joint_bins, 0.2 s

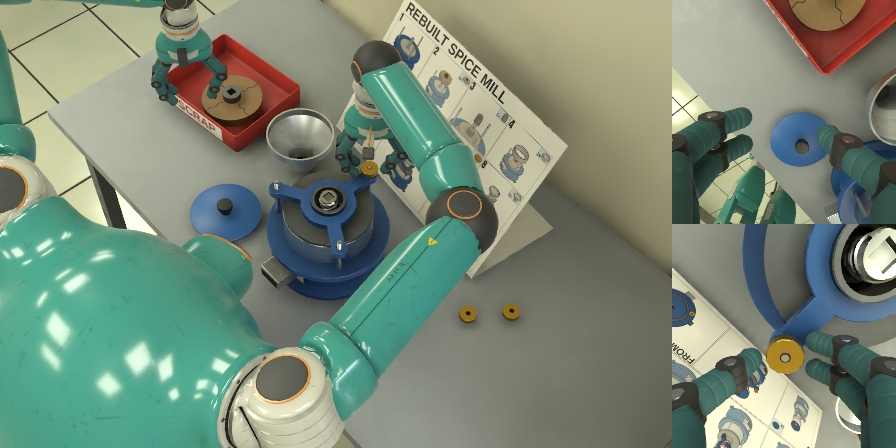R joints 98 29 -74 71 92 -90 -60, 518 -6 171, 0 0 -100, -54 84 0, 33, tips 0 -26 146, 12 25 147, -12 24 146. L joints 113 82 -106 107 -73 74 -8, 440 318 202, 0 1 -100, 66 -76 0, 49, tips 0 34 145, 12 -32 147, -12 -32 146. Torso joints 479. Base. Camera -293 -529 1382, 46 34 -82, 60 -80 1

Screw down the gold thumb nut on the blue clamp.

127 127 128 127 128 128 41 67 128 128 128 128 128 128 128 128 128 127 127 128 127 128 127 128 99 128 128 128 128 128 128 128 128 128 129 128 128 128
